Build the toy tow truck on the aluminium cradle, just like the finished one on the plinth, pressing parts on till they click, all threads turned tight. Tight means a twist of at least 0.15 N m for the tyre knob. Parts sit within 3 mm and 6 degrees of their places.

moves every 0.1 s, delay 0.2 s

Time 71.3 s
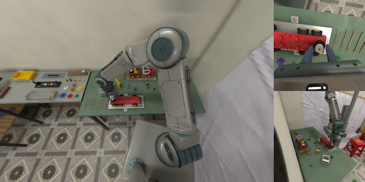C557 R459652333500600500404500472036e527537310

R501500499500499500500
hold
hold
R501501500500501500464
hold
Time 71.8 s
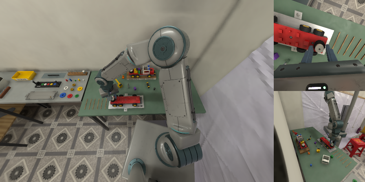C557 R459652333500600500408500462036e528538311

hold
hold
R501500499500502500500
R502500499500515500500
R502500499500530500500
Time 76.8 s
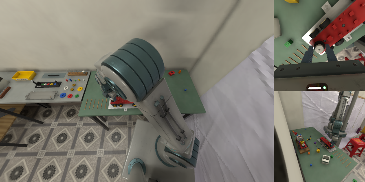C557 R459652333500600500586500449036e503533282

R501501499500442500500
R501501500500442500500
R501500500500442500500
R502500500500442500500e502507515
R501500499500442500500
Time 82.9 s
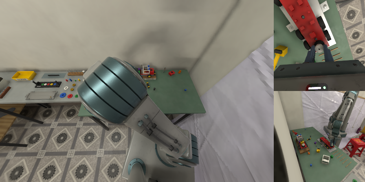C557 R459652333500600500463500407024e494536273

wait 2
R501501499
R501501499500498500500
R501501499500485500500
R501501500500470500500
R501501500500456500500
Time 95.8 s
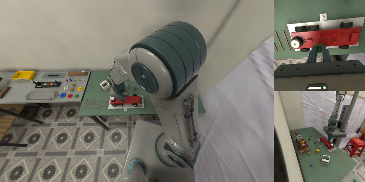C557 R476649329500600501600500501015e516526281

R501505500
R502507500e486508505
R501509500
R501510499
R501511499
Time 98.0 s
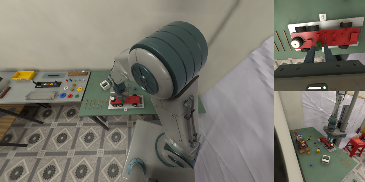C557 R477648330499600501600501501026e516525280

R521490529500491500506
R527501539500487500500
R530510546500483500500
R532517548500482500500
R531521546500483500500
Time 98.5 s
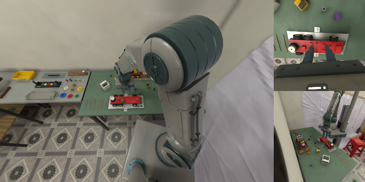C557 R484642341499600501599500515032e522524283

R526525537500486500500
R520527528500489500500
R512524516501493500500
R506518508501496500500
R502509501
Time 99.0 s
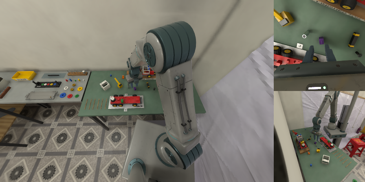C557 R499654363500600500591500542032e523532301

hold
hold
hold
R501501500
hold
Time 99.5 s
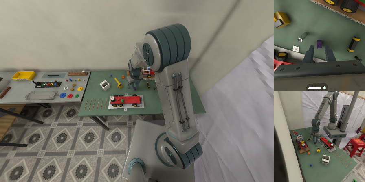C557 R500657364500600501590500544032e523535305

R501502500
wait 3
R501507500e489508504
R501513500e487511507
R500515499
R501512499
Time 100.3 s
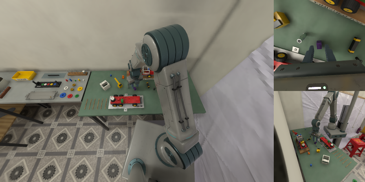C557 R499659364500600501590500544032e522535305

R501508499
R501504500500501501468
R501502500
R502501500500500500500
R501501500
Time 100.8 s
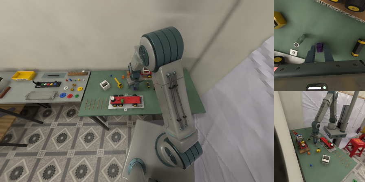C557 R499663364500600501590500544023e521538307

R501499500500500500500
R500490499500501500500
R498478496500503500500
R490471487500507500500
R481470476500512500500
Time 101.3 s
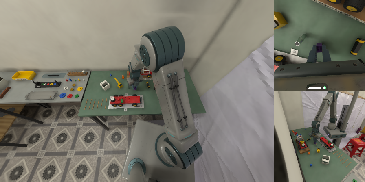C557 R499660364500600500590500543015e521537306

R470473463500517500500
R464477456500521500500
R464483456500520500500
R469488461499516500500
R479498473499511500500
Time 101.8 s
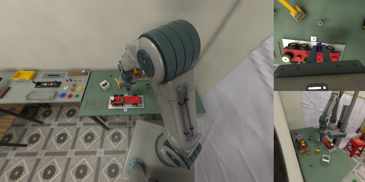C557 R485646348500600501599500517015e519528290

R488506484500506501500
R494513493500504501500
R498514496
R500510498
R501504499500500500500
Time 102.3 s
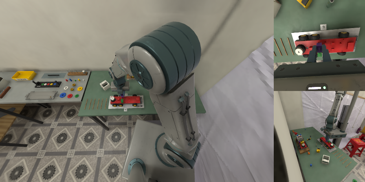C557 R476647338499600501600501502015e515527283

hold
hold
R501502501
R501504500500501500500
R501506500
R501508500
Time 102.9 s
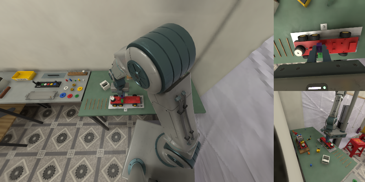C557 R476649337499600501600501502015e514528284

R501509500
R501510500
R501510499
R501510500
R501511500
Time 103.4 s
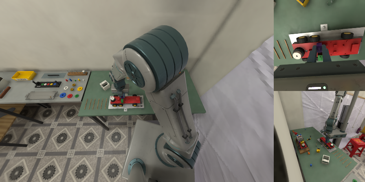C557 R476653338499600501600501501015e512529286

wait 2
R501507500
R501503500
R501502500
R501501500500500500511
hold
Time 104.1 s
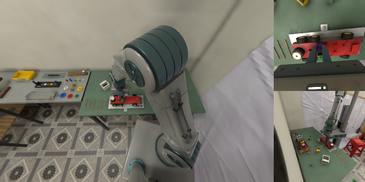C557 R476652338499600501600501501015e513529286

R501499500
R502489500500499500500
R501477501500497500500
R501467508500493500500
R500466517500487500500
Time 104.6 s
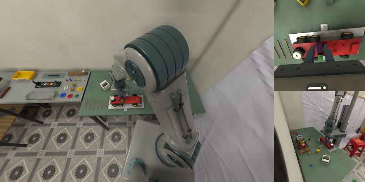C557 R476651337499600500600501501026e514528285

R499472533500480500500e495506512
R498482546500473500508
R497495556500467500500
R497504560500463500500
R497511561500461500500
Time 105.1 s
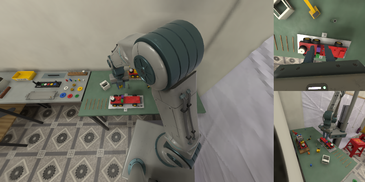C557 R475636350499600500596501529034e517527287

R496515560501460500500
R497521558501462501500
R497526554501465501500
R498532543500472500500
R498535531501479500500
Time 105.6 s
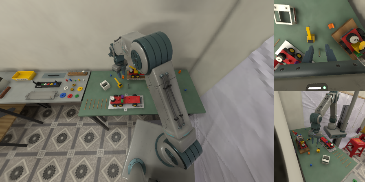C557 R474641381500600500556500583034e515543311

R499530517501487501500
R500521507501493501500
R501511501
hold
R501501499500500500500
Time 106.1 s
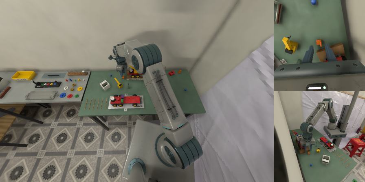C557 R473656396500600500525500597034e514559325

R501500499
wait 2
R501500499
R501500498
R501499498
hold
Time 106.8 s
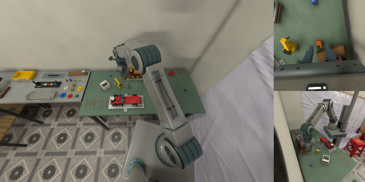C557 R473657396500600500525500597034e514559325

hold
hold
R501511499
R501521499500499500500
R501523499
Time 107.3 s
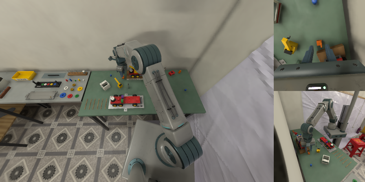C557 R473657395500600500525500597034e514559325

R501517499
R501511499
R501507499501500500466
R501504500
hold
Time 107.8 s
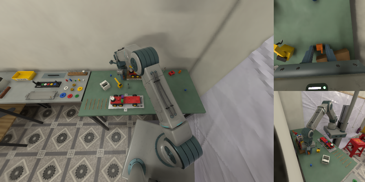C557 R472665395500600500524500597034e513563327

hold
hold
hold
R501498499
R502486497500497500500
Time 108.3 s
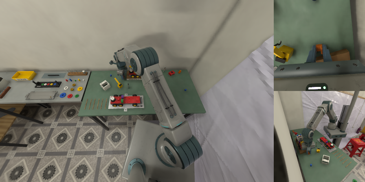C557 R473666395500600501524499597017e512563327

R503472493500492500500
R507460480500481500500
R511457465499470500500e511463475
R513462452499461500500
R515473446500456500500
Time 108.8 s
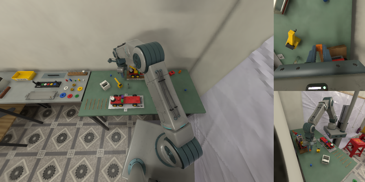C557 R474656392500600501511499599017e516555323

R516483444500453500500
R516488445499453500500
R515492445499453500500
R516496444500454500500
R517501441500454500500
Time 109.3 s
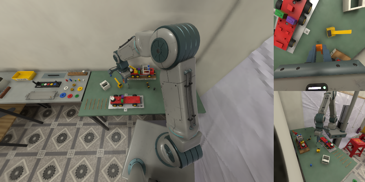C557 R481642363500600501432499574017e528534306

R517506440500456500500
R514515449499465500500
R511522462499475500500
R507525479499485500500
R504522491500492500500
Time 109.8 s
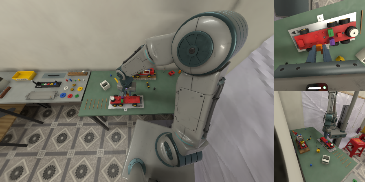C557 R488645335500600501400500510017e537524292

R502513497500497500500
R501505499500499500500
hold
hold
hold
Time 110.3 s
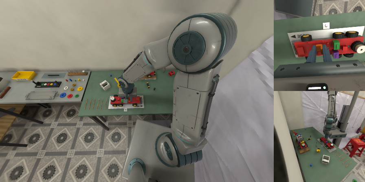C557 R489652331500600501400500499017e536526295

hold
R501500501
R502500501
hold
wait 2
R501502500
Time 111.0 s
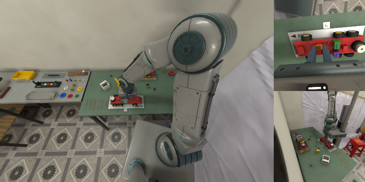C557 R489652331500600501400500499017e536526295

R500504499
R500506499
R501507499
R502508500
R501508500
R501509500
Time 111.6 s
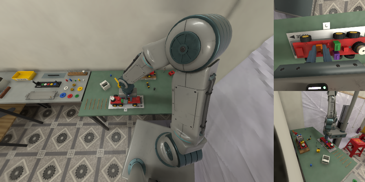C557 R489655331500600501400500499017e535526296

R501510500
hold
hold
R501506500
R501503500
R501502500
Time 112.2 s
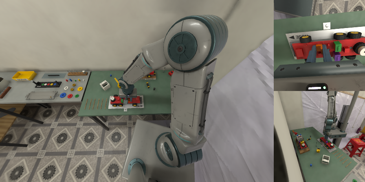C557 R488656331500600501400500499017e534527298

R501501500500500500510
R501501500500500500506
hold
hold
R501498500
